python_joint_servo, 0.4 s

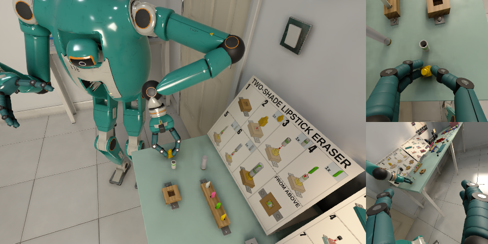R joints 21 13 3 132 69 -84 85, 391 -47 214, 33 89 -32, 80 -44 -41, 126, tips 0 -75 146, 12 74 147, -12 74 147. L joints 34 85 -57 138 -150 81 2, 340 386 28, 38 33 -86, 35 -92 -20, 14, tips 0 15 144, 12 -15 146, -12 -17 146. Torso joints 470. Base. Camera 794 500 615, -73 -11 -68, -18 98 4
right.servo_j([0.370, 0.221, 0.047, 2.310, 1.199, -1.459, 1.476])
right.gripper.move(0.126)
right.move_thumb(0.000, -0.075, 0.146)
right.move_index(0.012, 0.074, 0.147)
right.move_middle(-0.012, 0.074, 0.147)
left.servo_j([0.598, 1.477, -1.001, 2.404, -2.621, 1.421, 0.036])
left.gripper.move(0.014)
left.move_thumb(0.000, 0.015, 0.144)
left.move_index(0.012, -0.015, 0.146)
left.move_middle(-0.012, -0.017, 0.146)
torso.move(0.470)
base.move(0.000, 0.000, 0.000)

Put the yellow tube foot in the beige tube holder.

left.servo_j([0.615, 1.499, -0.982, 2.422, -2.582, 1.429, 0.029])
left.gripper.move(0.011)
left.move_thumb(0.000, 0.013, 0.144)
left.move_index(0.012, -0.015, 0.145)
left.move_middle(-0.012, -0.014, 0.146)
